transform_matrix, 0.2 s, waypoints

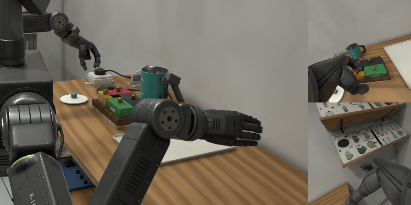R 451 -323 348, 57 69 -45, 80 -58 13, 81, tips 13 -10 103, 18 89 104, 3 90 105, -11 90 102, -24 88 86. L 348 569 221, 17 -26 -95, -84 -54 0, 40, tips 13 -13 105, 20 -65 105, 5 -65 105, -8 -34 56, -18 -33 50. Base. Camera -1 -1164 724, 30 89 -34, 95 -31 5
right matrix: 0.166 0.803 0.572 0.451 0.436 -0.580 0.688 -0.323 0.885 0.135 -0.446 0.348; gripper: 0.081; thumb: 0.013 -0.010 0.103; index: 0.018 0.089 0.104; middle: 0.003 0.090 0.105; ring: -0.011 0.090 0.102; little: -0.024 0.088 0.086
left matrix: 0.514 -0.840 0.172 0.348 -0.800 -0.542 -0.258 0.569 0.310 -0.004 -0.951 0.221; gripper: 0.040; thumb: 0.013 -0.013 0.105; index: 0.020 -0.065 0.105; middle: 0.005 -0.065 0.105; ring: -0.008 -0.034 0.056; little: -0.018 -0.033 0.050
base: 0.000 0.000 0.000

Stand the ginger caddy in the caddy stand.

done
